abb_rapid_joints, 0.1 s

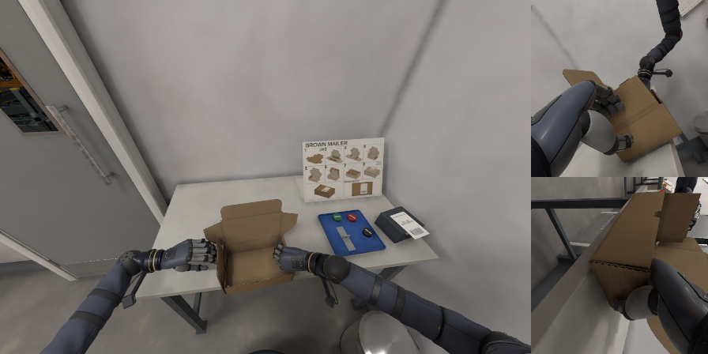R joints 4 46 -42 114 36 -26 -62, 452 -131 804, 74 2 -67, -2 100 0, 5, tips 12 39 124, 21 58 124, 4 60 124, -12 59 121, -28 61 109. L joints 8 35 -19 88 124 -74 -94, 418 133 879, 2 -76 -65, -2 65 -76, 44, tips 14 -17 124, 21 -76 126, 4 -77 125, -12 -77 122, -27 -79 109. Torso joints 734. Base. Camera 133 -11 1456, 76 -11 -64, -14 -99 0
T_ROB_R: MoveAbsJ [4.1,45.9,-42.4,114.0,35.8,-26.2,-61.9], vmax, fine, tool0;
T_ROB_R: g_MoveTo 5.1;
T_ROB_R: Set_thumb [11.8,38.8,124.3];
T_ROB_R: Set_index [20.9,58.1,123.9];
T_ROB_R: Set_middle [3.9,59.8,124.2];
T_ROB_R: Set_ring [-12.0,59.4,120.8];
T_ROB_R: Set_little [-27.6,61.0,109.0];
T_ROB_L: MoveAbsJ [8.0,35.5,-18.7,88.0,123.7,-74.4,-93.7], vmax, fine, tool0;
T_ROB_L: g_MoveTo 44.1;
T_ROB_L: Set_thumb [14.5,-17.4,124.4];
T_ROB_L: Set_index [20.6,-76.1,125.8];
T_ROB_L: Set_middle [3.6,-76.8,125.2];
T_ROB_L: Set_ring [-12.3,-76.7,121.5];
T_ROB_L: Set_little [-27.5,-78.9,109.0];
Set_torso [733.8];
Set_base [0.0,0.0,0.0];

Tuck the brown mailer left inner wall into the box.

T_ROB_R: MoveAbsJ [3.7,44.6,-42.2,113.5,33.3,-27.9,-62.1], vmax, fine, tool0;
T_ROB_R: g_MoveTo 0.0;
T_ROB_R: Set_thumb [14.9,54.0,119.4];
T_ROB_R: Set_index [20.0,49.6,120.8];
T_ROB_R: Set_middle [4.0,58.6,124.0];
T_ROB_R: Set_ring [-11.9,57.9,120.2];
T_ROB_R: Set_little [-27.4,60.0,109.1];
T_ROB_L: MoveAbsJ [6.3,35.8,-17.7,89.4,124.2,-73.5,-93.7], vmax, fine, tool0;
T_ROB_L: Set_middle [3.3,-77.6,125.2];
T_ROB_L: Set_ring [-12.3,-76.4,121.5];
T_ROB_L: Set_little [-27.5,-79.1,109.0];
